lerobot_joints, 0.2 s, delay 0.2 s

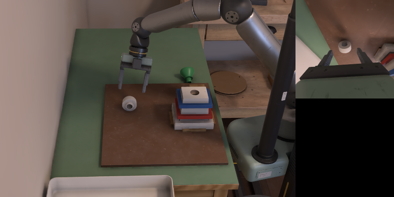R joints -65 36 -15 86 39 66 46, 290 528 912, -36 26 -89, -25 -95 -17, 78. Torso joints 425. Base. Camera -1019 840 1904, 76 -22 -61, -26 -96 2
{"j1.pos": -65.3, "j2.pos": 35.6, "j3.pos": -15.2, "j4.pos": 86.4, "j5.pos": 39.3, "j6.pos": 65.9, "j7.pos": 46.4, "grip.pos": 71, "t1.pos": 425.1, "forward.pos": 0.0, "left.pos": 0.0, "turn_left.pos": 0.0}

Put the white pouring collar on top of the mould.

{"j1.pos": -66.7, "j2.pos": 38.0, "j3.pos": -13.8, "j4.pos": 88.6, "j5.pos": 40.4, "j6.pos": 60.6, "j7.pos": 45.8, "grip.pos": 71, "t1.pos": 425.0, "forward.pos": 0.0, "left.pos": -0.2, "turn_left.pos": 0.0}
